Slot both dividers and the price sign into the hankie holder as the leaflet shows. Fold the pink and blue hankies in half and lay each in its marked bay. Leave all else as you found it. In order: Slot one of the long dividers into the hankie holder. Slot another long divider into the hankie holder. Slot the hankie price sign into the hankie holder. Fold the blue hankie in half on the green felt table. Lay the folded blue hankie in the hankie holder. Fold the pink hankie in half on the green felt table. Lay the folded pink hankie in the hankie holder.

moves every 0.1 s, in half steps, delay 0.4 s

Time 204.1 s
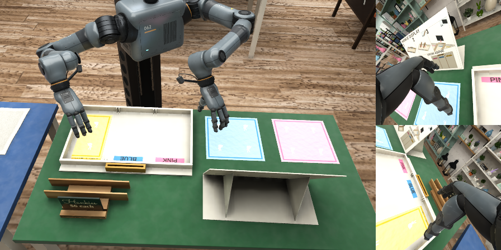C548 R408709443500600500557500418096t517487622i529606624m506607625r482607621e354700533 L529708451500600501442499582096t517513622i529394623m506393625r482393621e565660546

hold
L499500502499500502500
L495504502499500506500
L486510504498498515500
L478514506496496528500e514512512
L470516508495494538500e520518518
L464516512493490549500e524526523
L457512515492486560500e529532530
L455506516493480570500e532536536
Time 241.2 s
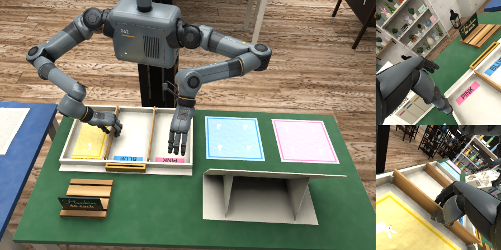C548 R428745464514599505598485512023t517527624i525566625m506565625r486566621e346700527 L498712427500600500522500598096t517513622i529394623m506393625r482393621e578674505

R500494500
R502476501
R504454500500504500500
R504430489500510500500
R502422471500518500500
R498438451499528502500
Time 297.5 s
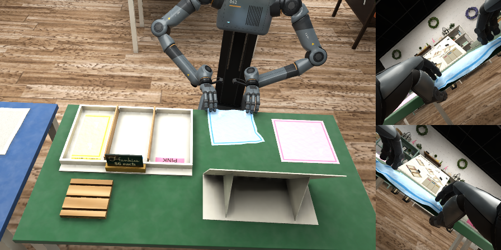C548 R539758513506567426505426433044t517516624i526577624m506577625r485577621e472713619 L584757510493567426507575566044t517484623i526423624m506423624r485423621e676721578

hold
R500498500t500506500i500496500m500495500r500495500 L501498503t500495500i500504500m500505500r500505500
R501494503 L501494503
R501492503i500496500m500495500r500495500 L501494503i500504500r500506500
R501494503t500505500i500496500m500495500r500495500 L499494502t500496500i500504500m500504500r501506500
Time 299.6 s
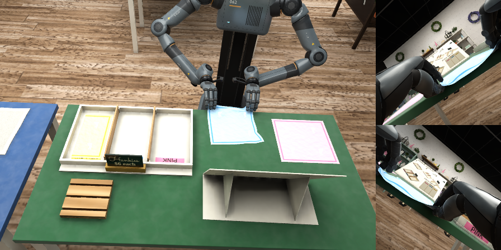C548 R540753513506565424505424436000t517538624i524554625m506553625r487553621e472713620 L584753511492564424506577564004t517464624i524443625m506444624r487451621e676721578

R500466491506500501500t501516495i499490496m500494497 L499466493510500499500t500495499i500504499m500502499e507484488
R500464491509500500500 L499464493510500499500t501490497i499507498m500504498
R501466494509500500500 L499468493508500498500t502485495i499509497m500506497
R500472496506500501500 L499472493507500499500t502484495i499510497
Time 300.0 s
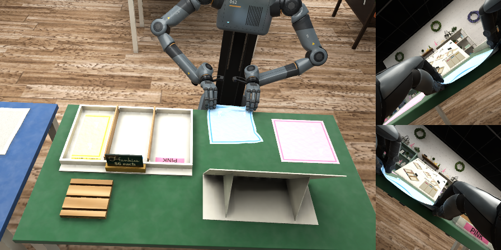C548 R540752513506566425505424435000t517537625i524553626m506552626r487548621e471713620 L584752510493565424507576564000t517462625i524446626m506448625r487453621e676721578

R499484497 L499482497
R499494497
L500500500t503483495m500506497
R500500500
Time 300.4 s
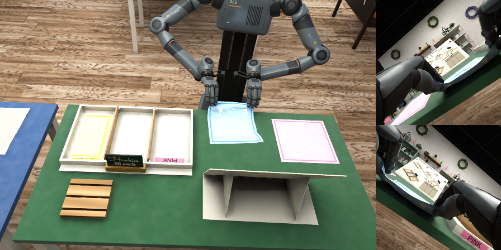C548 R540745511506570429506429430000t517539625i524553625m506553626r487548621e470710619 L584744509493570429507571570000t516462625i524448625m506449626r487453621e677718576

R500496500503500499500e497492494 L501496498
R498476495507500499500e492478486 L501476494507500499500
R498452487513500501500e488462477 L501454487517500498500
R497430480521502503500 L502432480524500498500
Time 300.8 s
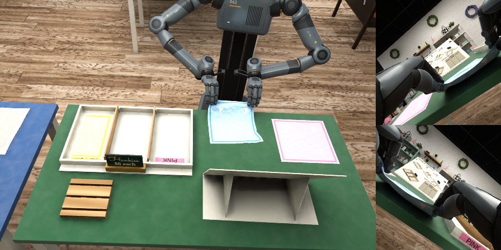C548 R540743511505571430506429430000t517539625i524553625m506553626r487548621e469709619 L584742509493571430507570571000t515462625i524449625m506449626r487453621e677717576

R498416478526502503500 L504416477527500497500i499509497e499462465
R500408479527502501500 L504408477528502495500e496454459
R501404482527502501500 L503404479528502495500e492454457
R501398487527504501500 L505398480527504497500e489452457
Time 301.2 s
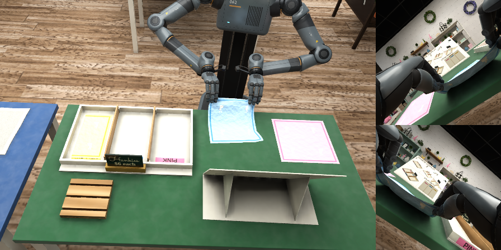C548 R540737509505576435506435424000t517539625i524553625m506553626r487548621e468704616 L584736507493577436508564576000t515461625i524449625m506449626r487453621e678716574

R503396490524506502500 L506396481525506496500m500507497e488448459
R507394495522508501500 L508394482525508496500
R511394501522512501500 L510396483524512495500
R520408513519522499500e526440453 L512410482521520496500e493470480
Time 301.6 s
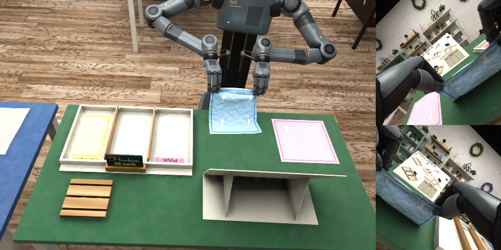C548 R540717505503587451505451413000t517539625i524553626m506553626r487548621e465689607 L585716502495588453510547588000t515461625i524449625m506449626r487453621e677707566

R528424525515530497500 L516426479516528495500e509456489
R535446536513534498500 L519448478511532497500
R538464539509536500500 L521462479508536498500
R539474540504536500500 L519476483507536499500
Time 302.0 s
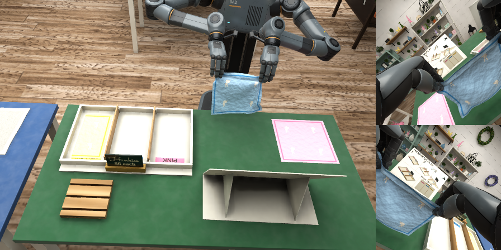C548 R541695505499594465499465406000t517539625i524553626m506553626r487548621e467673599 L586694499495595470519531593000t515461625i524449625m506449626r487453621e674696558

R540480539503536499500e552468451 L516480484505536498500
R542488540503538499500e556444458 L514488487504536497500
R545492539503538499500e563434462 L512492491501538498500
R549496539503536499500e569430467 L511496492500538500500
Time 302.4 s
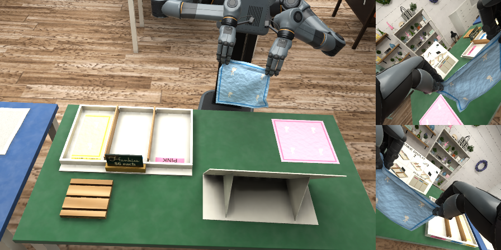C548 R548684513493596474475473407000t517539625i524553626m506553626r487548621e475665588 L590683495491597480542522588000t515461625i524449625m506449626r487453621e677689557

R552498538502536501500e572414478 L508498493499536502500
R549500536500536500500e577398493 L507500492502534501500
R544498536500534500500e578402504 L506500494502534501500
R535498528501526498500e564428508 L505498496500528500500
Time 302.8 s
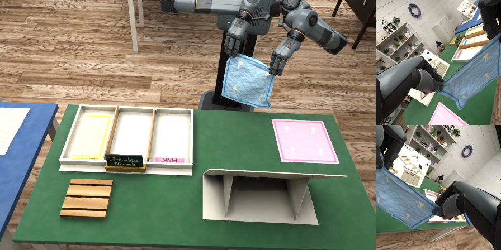C548 R556681521487597477453474416000t517539625i524553626m506553626r487548621e487655578 L593681493488598484562520575000t515461625i524449625m506449626r487453621e680687558

R523500520501518498500e546456507 L502498497500518500500
R510500510500510500500e526478503 L498500499500510500500
R503500504
hold
